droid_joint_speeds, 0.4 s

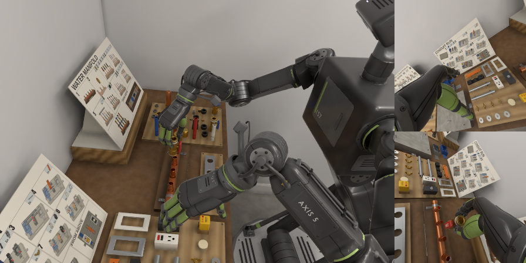R joints 52 18 -34 93 46 -89 1, 554 -68 993, 0 -1 -100, 75 66 -1, 20, tips 15 30 125, 24 64 125, 7 65 125, -10 43 56, -22 42 51. L joints 74 59 -50 107 64 -90 39, 519 299 1112, 0 0 -100, -100 0 0, 96, tips 15 12 123, 21 -106 124, 4 -106 125, -13 -107 122, -28 -104 102. Torso joints 450. Base. Camera 584 650 1635, -11 -76 -64, -99 8 8

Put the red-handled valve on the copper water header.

[0.07, -0.30, -0.35, -0.31, -0.21, 0.28, 0.21, 0.94, 0.000, 0.000, 0.000, 0.000, 0.000, 0.000, 0.000, 0.000, 0.000, 0.000, 0.000, 0.000, 0.000, 0.000, 0.000, 0.00, 0.00, 0.00, 0.00, 0.00, -0.01, 0.01, 0.00, 0.000, 0.000, 0.000, 0.000, 0.000, 0.000, 0.000, 0.000, 0.000, 0.000, 0.000, 0.000, 0.000, 0.000, 0.000, 0.000, 0.000, 0.000, 0.000]
